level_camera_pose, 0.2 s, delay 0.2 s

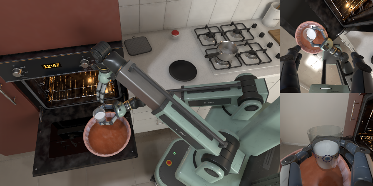R -220 940 462, -92 14 -36, -37 -2 93, 56, tips 0 -37 145, 12 36 146, -12 35 146. L -144 745 519, 0 100 0, 57 0 82, 126, tips 0 75 145, 12 -74 147, -12 -74 147. Camera 1042, 0 83 55, 100 0 0
R445735365408514464463498593056t500500500i500500500m500500500 L464686380500600500557500582126t500500500i500500500m500500500

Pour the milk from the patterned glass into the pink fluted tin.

R445735365408514463461453579041t500530491i500476495m500475494
